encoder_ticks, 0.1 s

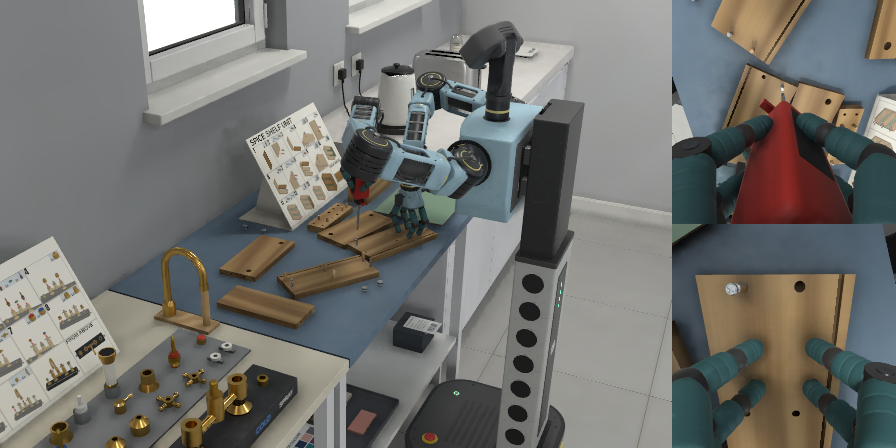R joints 99 19 -114 125 -96 68 131, 289 -23 851, 0 -1 -100, -90 43 0, 30, tips 18 -23 131, 19 24 131, -19 23 131, -19 -23 131. L joints 128 58 -107 131 -69 78 70, 367 144 1046, 12 -15 -98, 99 1 12, 15, tips 21 16 129, 19 -15 129, -19 -16 129, -19 19 131. Torso joints 670. Base. Camera -466 1940 1869, 41 -81 -43, -89 -45 0
3172,2263,751,3475,961,2825,3540,30,18,-23,131,19,24,131,-19,23,131,-19,-23,131,3505,2704,826,3535,1264,2940,2847,15,21,16,129,19,-15,129,-19,-16,129,-19,19,131,670,0,0,2048

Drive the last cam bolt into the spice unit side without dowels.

3169,2263,746,3472,955,2821,3541,30,19,-24,131,19,24,131,-19,23,131,-19,-23,130,3499,2702,821,3536,1257,2935,2848,0,18,-8,116,18,22,105,-20,21,105,-19,-22,104,670,0,0,2048
